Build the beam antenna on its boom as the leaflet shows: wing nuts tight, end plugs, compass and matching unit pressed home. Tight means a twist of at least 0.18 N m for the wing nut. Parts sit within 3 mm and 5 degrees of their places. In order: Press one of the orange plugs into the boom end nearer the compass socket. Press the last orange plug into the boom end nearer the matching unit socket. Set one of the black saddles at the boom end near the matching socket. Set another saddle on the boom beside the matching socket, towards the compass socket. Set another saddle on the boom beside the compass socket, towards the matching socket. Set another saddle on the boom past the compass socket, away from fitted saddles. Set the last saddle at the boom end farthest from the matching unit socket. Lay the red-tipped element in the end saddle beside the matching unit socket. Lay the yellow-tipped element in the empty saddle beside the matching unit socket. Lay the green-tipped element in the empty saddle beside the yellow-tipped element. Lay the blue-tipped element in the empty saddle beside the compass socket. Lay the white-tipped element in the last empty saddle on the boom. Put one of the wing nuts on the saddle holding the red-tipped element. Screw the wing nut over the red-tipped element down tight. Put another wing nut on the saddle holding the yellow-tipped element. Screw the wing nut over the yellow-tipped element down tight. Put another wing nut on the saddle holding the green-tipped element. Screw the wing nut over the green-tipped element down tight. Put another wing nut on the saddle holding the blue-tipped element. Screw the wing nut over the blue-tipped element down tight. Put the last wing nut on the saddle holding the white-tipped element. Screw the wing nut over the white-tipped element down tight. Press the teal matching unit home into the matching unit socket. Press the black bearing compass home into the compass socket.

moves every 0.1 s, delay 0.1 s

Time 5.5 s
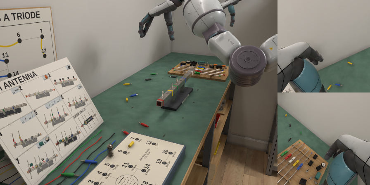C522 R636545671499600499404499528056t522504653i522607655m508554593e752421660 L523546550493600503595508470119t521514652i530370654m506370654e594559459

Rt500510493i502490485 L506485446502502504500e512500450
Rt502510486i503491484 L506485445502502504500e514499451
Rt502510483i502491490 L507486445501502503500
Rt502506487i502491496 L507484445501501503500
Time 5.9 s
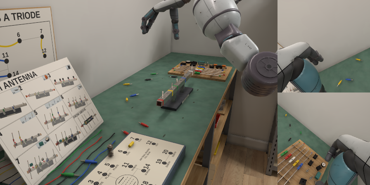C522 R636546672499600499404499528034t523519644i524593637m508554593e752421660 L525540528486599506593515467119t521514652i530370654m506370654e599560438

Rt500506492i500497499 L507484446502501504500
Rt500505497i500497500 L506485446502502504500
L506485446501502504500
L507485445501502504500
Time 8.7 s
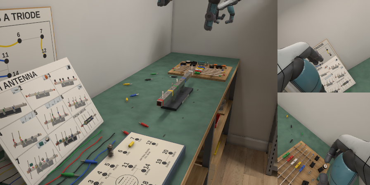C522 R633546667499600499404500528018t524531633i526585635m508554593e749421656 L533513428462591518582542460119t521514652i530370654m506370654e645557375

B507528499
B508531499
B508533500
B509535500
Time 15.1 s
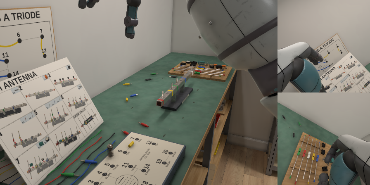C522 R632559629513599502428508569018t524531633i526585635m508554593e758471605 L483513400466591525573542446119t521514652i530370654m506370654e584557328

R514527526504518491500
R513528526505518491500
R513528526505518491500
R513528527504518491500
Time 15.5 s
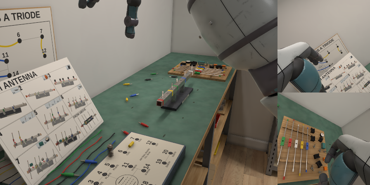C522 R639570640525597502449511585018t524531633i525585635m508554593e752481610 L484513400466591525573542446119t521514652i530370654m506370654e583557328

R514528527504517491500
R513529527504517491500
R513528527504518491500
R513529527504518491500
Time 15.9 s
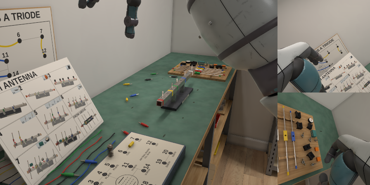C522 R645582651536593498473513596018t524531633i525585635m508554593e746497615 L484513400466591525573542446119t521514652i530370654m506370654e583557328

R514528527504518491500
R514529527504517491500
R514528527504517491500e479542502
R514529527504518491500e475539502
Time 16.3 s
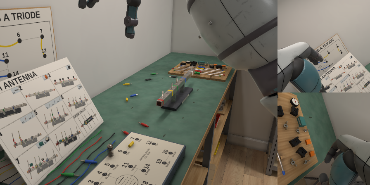C522 R651593662546588491500510599018t524531633i525585635m508554593e739515617 L483513400466591525573542446119t521514652i530370654m506370654e583557328

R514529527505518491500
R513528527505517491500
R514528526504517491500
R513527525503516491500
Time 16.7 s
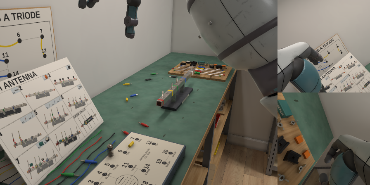C522 R657605672553583483526504596018t524531633i525585635m508554593e729530617 L483513400466591525573542446119t521514652i530370654m506370654e583557328

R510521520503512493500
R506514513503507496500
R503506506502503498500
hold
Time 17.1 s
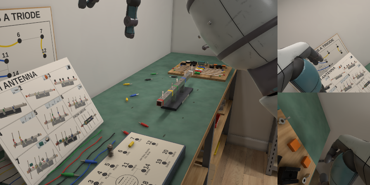C522 R661612679556579476541498591018t524531633i525585635m508554593e720540617 L483513401466591525573542446119t521514652i530370654m506370654e583557328

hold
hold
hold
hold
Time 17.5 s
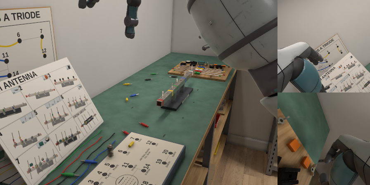C522 R661612679556579477541498591018t524531633i525585635m508554593e719541616 L483513400466591525573542446119t521514652i530370654m506370654e583557328

R492505502
R484510504
R485513503
R493512502500499499500
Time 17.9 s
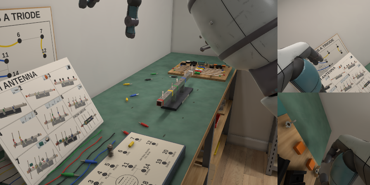C522 R657615680556579476541498591018t524531633i525585635m508554593e715543616 L484513400466591525573542446119t521514652i530370654m506370654e583557328

R500511500
R503510499
R504510498
R504510499
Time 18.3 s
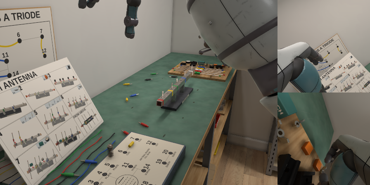C522 R657619680557578477541497591018t524531633i525585635m508554593e713546615 L484513400466591525573542446119t521514652i530370654m506370654e583557328

R500508500
R496504502
R493502502
R493501503
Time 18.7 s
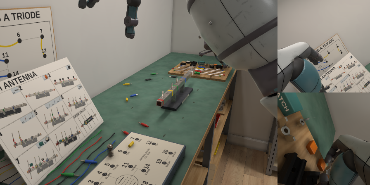C522 R657622680557579477540498591018t524531633i525585635m508554593e712547615 L483513400466591525573542446119t521514652i530370654m506370654e583557328

R493501503
R494501503
R497502502
R501503500
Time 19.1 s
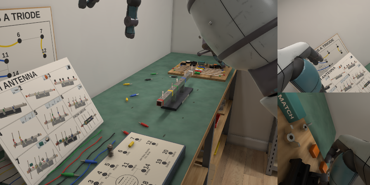C522 R654622681557579477541498591018t523531633i525585635m508554593e709549615 L484513400466591525573542446119t521514652i530370654m506370654e583557328

hold
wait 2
Rt501503500i500497500
Rt501504500i501495500
hold
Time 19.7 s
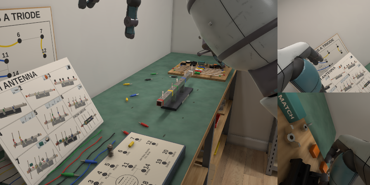C522 R654623681557579477540497591016t523532633i525584635m508554593e709549615 L483513400466591525573542446119t521514652i530370654m506370654e583557328

Rt500503501i500496501
Ri500496501
Ri500496501
Rt501498500i501495500
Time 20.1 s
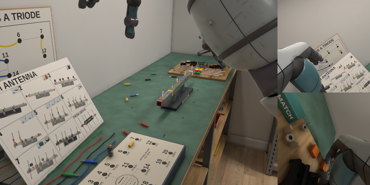C522 R654622682557579477541497591011t524536633i526580636m508554593e709549615 L484513400466591525573542446119t521514652i530370654m506370654e583557328

Ri501494500
hold
Ri500499500
R500503499499500500500t501505499i501496498m500500498
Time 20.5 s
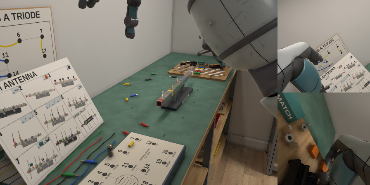C522 R655622682557579477541497591011t524534633i526577636m508554593e709549615 L484513400466591525573542446119t521514652i530370654m506370654e583557328

Rt501511497i502491496m500499496
Rt501514495i502487494
Rm500500496
R500500500t501513495i502487494m500500496
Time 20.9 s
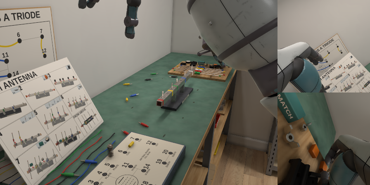C522 R654622681557579477541497591007t524537632i526576635m508553589e709549615 L484513400466591525573542446119t521514652i530370654m506370654e583557328

R500496500m500500496
R500489499m500500496
R499480498499499501500t501508497i502490496m500500496e506487504
R495477494498497504500t501504499i501494498m500500496
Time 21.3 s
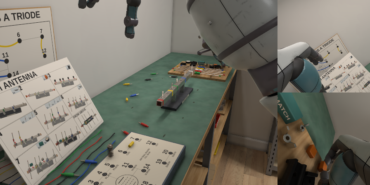C522 R654620681557579477540498591007t524538633i526576635m508554584e710548615 L483513401466591525573542446119t521514652i530370654m506370654e583557328

R490477489497495508500t501505498i501493497m500500496
R486481483496492511500t501507497i501492496m500501497
R482481481495490514500t501509497i502491496
R481482479494489516500t501510496i502490495m500502499
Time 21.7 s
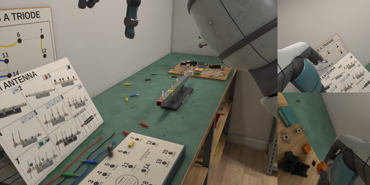C522 R649611676549584479531506595008t524537633i526576635m508554580e717541616 L483513400466591525573542446119t521514652i530370654m506370654e584557328

R480483479494489516500t501511496i502489495
R480486478494489516500t501513495i502487494
R479490477494489516500
R478494477494489516500t502514495i503486494
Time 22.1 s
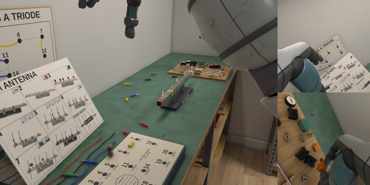C522 R640605667534592478513518597008t524537633i526576635m508556579e727534617 L484513400466591525573542446119t521514652i530370654m506370654e584557328

R478497477493489517500
R478499477493489517500
R477500477494489517500e516477500
R477500476494489517500
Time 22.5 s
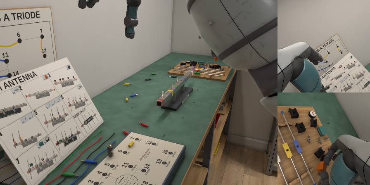C522 R630604658516595475492527596008t524537633i528575636m508556579e734526616 L484513400466591525573542446119t521514652i530370654m506370654e584557328

R477499477494489517500
R478500477494489516500
R477501477494489517500
R477501477494489517500
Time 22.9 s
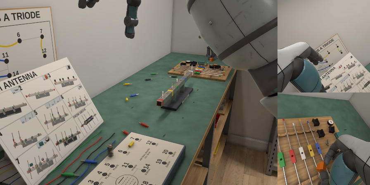C522 R620604648500595469471530591008t524537633i528576636m508556579e739519616 L484513400466591525573542446119t521514652i530370654m506370654e583557328

R477501477494489517500
R478502478494488517500
R477502478494488517500
R477503478493489516500
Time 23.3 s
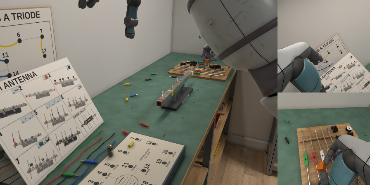C522 R610604638485591461450527582008t524537633i528576636m508556579e742515616 L483513400466591525573542446119t521514652i530370654m506370654e583557328

R477504477493489516500
R477505478494489517500
R477505478494489517500
R476505478494489517500
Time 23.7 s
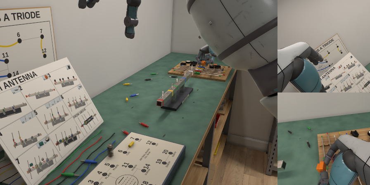C522 R600605628473582450432520570008t524537633i528576636m508556579e742519615 L483513400466591525573542446119t521514652i530370654m506370654e583557328

R476505478494489516500
R476505479494489516500
R476505478494489516500
R478507478494490515500
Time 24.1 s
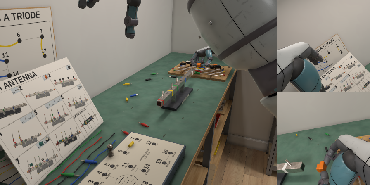C522 R590606618465571439418508557008t524537633i528576636m508556579e739534613 L483513400466591525573542446119t521514652i530370654m506370654e583557328

R480509479495492512500
R485509483497495508500t503512495i501488494m500500499
R491508488499497504500t503511496i501489495
R496506493499499502500t502507498i500493497
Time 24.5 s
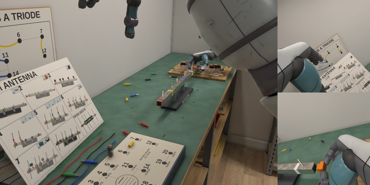C522 R582610610462562431412499548008t525537633i527576636m508556578e734556605 L483513400466591525573542446119t521514652i530370654m506370654e583557328

Rt501506498
hold
Ri501494497
hold
R499500499t501509497i501492496
R498499498501501499500
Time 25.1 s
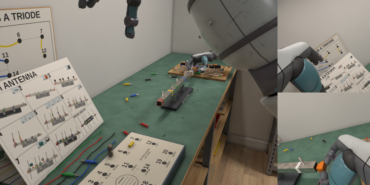C522 R582610609461561431412498548009t525537633i526576636m508556578e734557605 L484513400466591525573542446119t521514652i530370654m506370654e583557328

R497498497
R497498496501501499500i502491496
R498500495500501499500
R498500495
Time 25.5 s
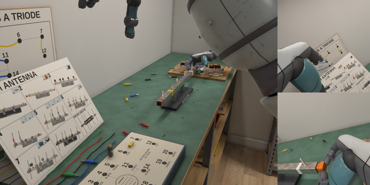C522 R581610608461562432413499549009t525537633i526576636m508556578e734556606 L483513400466591525573542446119t521514652i530370654m506370654e583557328

R498500494499502499500t502511496i502489495
R498499492t502513495i502487494
R497499491500502499500t503515494i502486492
R497499490t504516493i503484491
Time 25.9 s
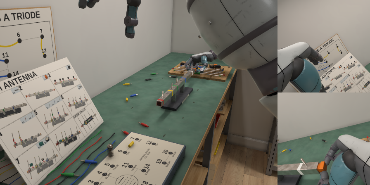C522 R581610607460562432414501551008t524537633i527576636m508556578e734554606 L484513401466591525573542446119t521514652i530370654m506370654e583557328

R497499491t504518492i504482490
Rt505519492i504481490
hold
Ri501481489
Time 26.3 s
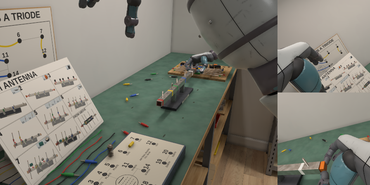C522 R580610605460562433415501552008t523538632i529576636m508556578e734553607 L484513401466591525573542446119t521514652i530370654m506370654e583557328

hold
hold
hold
R500500499
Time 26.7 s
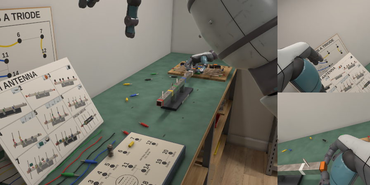C522 R580610605460562433414501552008t522538632i528576636m508556578e734553607 L484513401466591525573542446119t521514652i530370654m506370654e583557328

hold
hold
hold
R500500500
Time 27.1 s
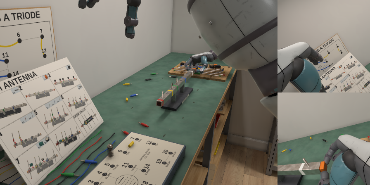C522 R580610605460562433414501552008t523538632i528576636m508556578e734554607 L484513400466591525573542446119t521514652i530370654m506370654e583557328

hold
hold
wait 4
Rt506519492
Rt505515494i502484492
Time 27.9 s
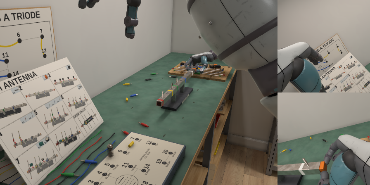C522 R580610605460562433414501552008t523538633i528576636m508556578e734554607 L483513400466591525573542446119t521514652i530370654m506370654e583557328

Rt502506498i500494497
Rt499500500i499500500
Rt499499500i499501500
Ri500501500
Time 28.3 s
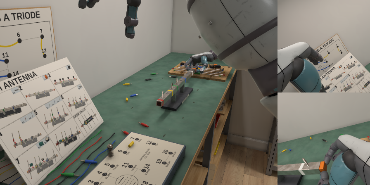C522 R580610605460562433414501552009t523537633i527577636m508556578e734554607 L484513400466591525573542446119t521514652i530370654m506370654e583557328

Rt500499500i501501500
Rt500497500i500502500
Rt500493500i499508499m500499504
Rt501492500i498508499m500499507
Rt501496500i498505499m500500507
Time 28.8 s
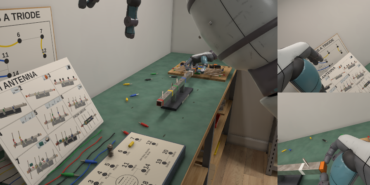C522 R580610605460562433414501552017t523531633i527582636m508555580e734553607 L483513400466591525573542446119t521514652i530370654m506370654e583557328

Rt501501500m500500508
R500496500m500500507
R501491501m500499506
R505485507
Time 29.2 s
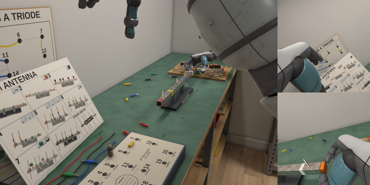C522 R580609605460562433414501552019t524530633i526586635m508555590e734553607 L483513400466591525573542446119t521514652i530370654m506370654e583557328

R510482514m500500502
R516485524501500500500
R522492533502499499500
R528500540502499499500
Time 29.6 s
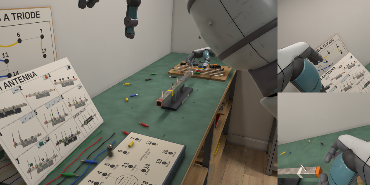C522 R585603613460563434415500552019t524531633i526586635m508555593e737548608 L483513400466591525573542446119t521514652i530370654m506370654e583557328

R531504543502499499500
R532507545503499498500e510494498
R532506545503499498500e507494500
R532506545503499498500e505496499
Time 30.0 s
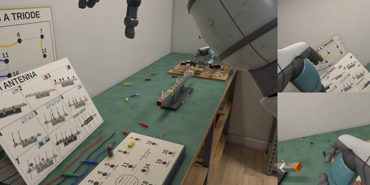C522 R598605631462567436414500551019t524531633i526586635m508555593e742546607 L484513400466591525573542446119t521514652i530370654m506370654e583557328

R532507545503499498500e503500499
R531504546504499499500e500499500
R533508545504499498500
R532505545503499498500
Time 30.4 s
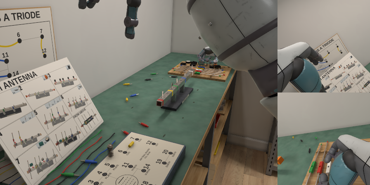C522 R612608649464570438413499550019t524531633i526586635m508555593e744545607 L483513400466591525573542446119t521514652i530370654m506370654e584557328

R532507545503499498500
R531507545504499498500
R532507545504499498500e487501506
R532506545504499498500e483500508
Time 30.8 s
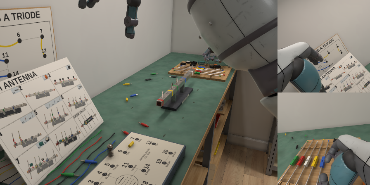C522 R626611668466574441413499549019t524531633i526586635m508555593e741547607 L483513400466591525573542446119t521514652i530370654m506370654e584557328

R532506546503499498500e478501508
R531506544503499498500
R529507542504499498500
R522505532503500498500
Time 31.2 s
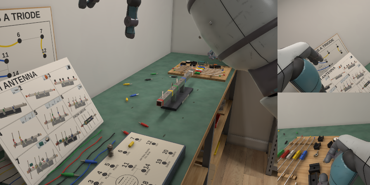C522 R639614686468576444412498547019t524531633i526586635m508555593e732548610 L484513400466591525573542446119t521514652i530370654m506370654e583557328

R515503522502500498500
R507502511
R502500504
hold
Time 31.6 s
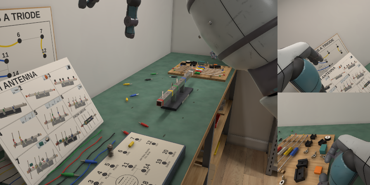C522 R644615694469578445412498547019t524531633i526586635m508555593e723548612 L483513400466591525573542446119t521514652i530370654m506370654e583557328

hold
R496502498
R492504496
R488507493
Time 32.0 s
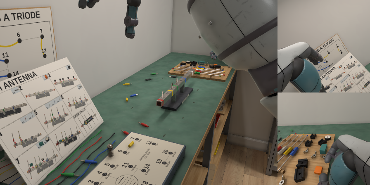C522 R644615694470578446412499547019t524531633i526586635m508555593e723548612 L484513400466591525573542446119t521514652i530370654m506370654e583557328

R486510491
R488513491
R492514492
R495514494
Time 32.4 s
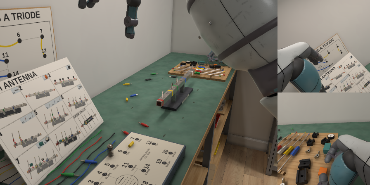C522 R639620690470578446412499547019t524531633i526586635m508555593e723551611 L483513400466591525573542446119t521514652i530370654m506370654e583557328

R497513495
R498509497
R500504499
R500503499
